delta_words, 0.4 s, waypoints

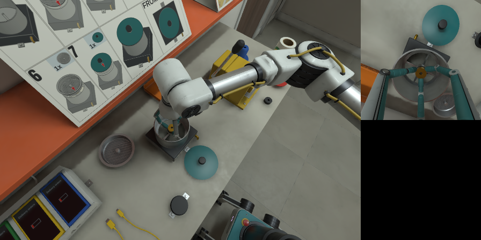R -2 619 277, 0 100 0, -70 1 -71, 26, tips 0 -19 198, 17 9 199, -17 10 199. Camera 725, 4 89 45, 100 -5 0

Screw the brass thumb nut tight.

R left 1 cw 57 close 15t500513496i480492493m516489494
